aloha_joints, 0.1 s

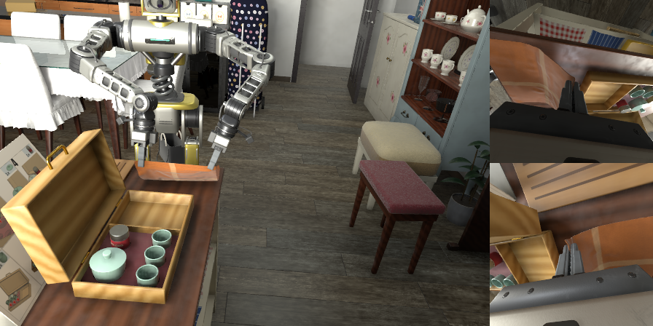R joints 84 5 -106 65 -101 73 -19, 540 -24 105, 18 -10 -98, -97 12 -19, 2. L joints 80 40 -97 68 -76 58 -78, 570 212 117, 15 -35 -92, 97 -12 20, 2. Torso joints 478. Base. Camera 1645 204 726, -87 10 -48, 8 100 6
[1.395, 0.701, -1.692, 1.181, -1.320, 1.012, -1.357, 0.02, 1.468, 0.093, -1.851, 1.126, -1.760, 1.266, -0.336, 0.02, 0.478, 0.000, 0.000, 0.000]

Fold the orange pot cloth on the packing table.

[1.384, 0.627, -1.669, 1.042, -1.316, 1.004, -1.422, 0.00, 1.458, 0.060, -1.855, 1.012, -1.781, 1.237, -0.391, 0.00, 0.478, 0.000, 0.000, 0.000]
